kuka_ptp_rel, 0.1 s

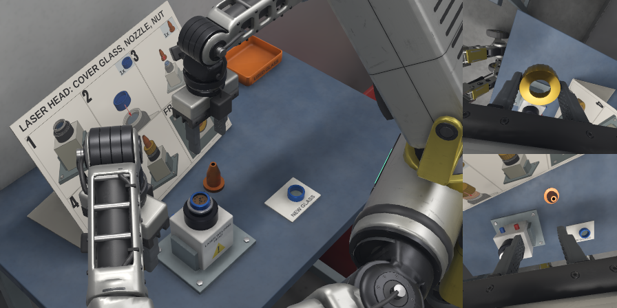R joints 110 22 -101 96 -72 85 -94, 430 -51 187, 0 0 -100, -26 -96 0, 53. L joints 112 57 -94 112 107 -99 142, 391 238 232, 0 0 -100, 100 -6 0, 55. Torso joints 418. Base. Camera 2 673 1039, 32 -61 -73, -89 -46 0

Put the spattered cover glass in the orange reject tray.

R: PTP_REL {A1 0.09, A2 -3.37, A3 0.89, A4 -1.25, A5 0.54, A6 0.13, A7 2.23}
L: GRIP(42.6)
